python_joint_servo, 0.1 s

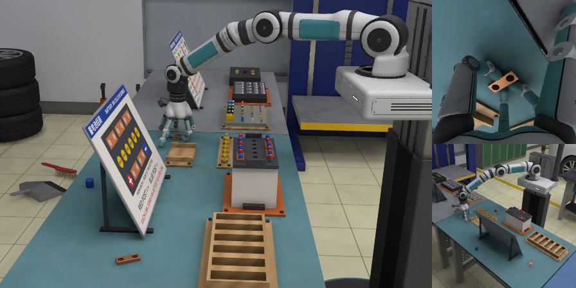R joints 31 83 41 0 56 160, 669 -371 -1, 0 0 -100, -98 20 0, 22, tips 0 -21 132, 112 -37 130, 10 14 132, -11 16 132, -112 -36 129. Torso joints 774. Base. Camera 607 1559 684, -4 -94 -34, -100 4 1
arm.servo_j([0.548, 1.449, 0.715, -0.002, 0.979, 2.800])
arm.gripper.move(0.022)
arm.move_thumb(0.000, -0.021, 0.132)
arm.move_index(0.112, -0.037, 0.130)
arm.move_middle(0.010, 0.014, 0.132)
arm.move_ring(-0.011, 0.016, 0.132)
arm.move_little(-0.112, -0.036, 0.129)
torso.move(0.774)
base.move(0.000, 0.000, 0.000)

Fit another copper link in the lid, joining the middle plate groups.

arm.servo_j([0.547, 1.450, 0.715, -0.001, 0.978, 2.800])
arm.gripper.move(0.006)
arm.move_thumb(0.000, -0.015, 0.129)
arm.move_index(0.107, -0.035, 0.135)
arm.move_middle(0.008, 0.012, 0.130)
arm.move_ring(-0.009, 0.012, 0.130)
arm.move_little(-0.107, -0.035, 0.134)
